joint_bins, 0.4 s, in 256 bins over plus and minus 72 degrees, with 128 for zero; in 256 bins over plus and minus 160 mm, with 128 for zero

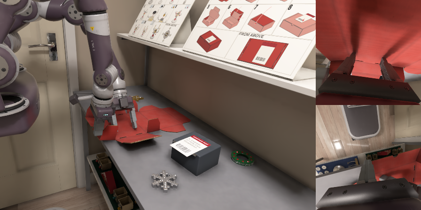R joints -8 19 41 112 46 17 -36, 320 -103 52, -8 20 -98, 1 98 20, 0. L joints -18 41 37 78 71 32 -137, 444 -51 20, 0 -53 -85, 100 0 0, 72. Torso joints 658. Base. Camera 138 -812 454, 48 80 -37, 87 -49 7

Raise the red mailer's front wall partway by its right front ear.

130 137 109 127 107 137 148 0 128 128 129 126 128 128 128 198 130 128 128 128
